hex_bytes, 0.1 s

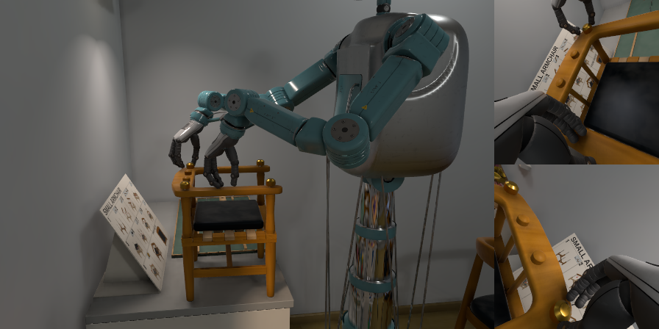R -200 284 1294, 0 100 0, -82 1 -57, 28, tips 15 25 124, 23 67 125, 6 68 125. L -60 282 1043, 19 98 -9, 88 -21 -44, 29, tips 15 -25 124, 24 -68 126, 7 -69 125. Base. Camera 1387, 0 22 98, 100 1 0

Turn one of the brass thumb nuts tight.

86C821801800800800B4C80080080080281C8028008008008008008008008008009AD800800800800800800800800800800800800
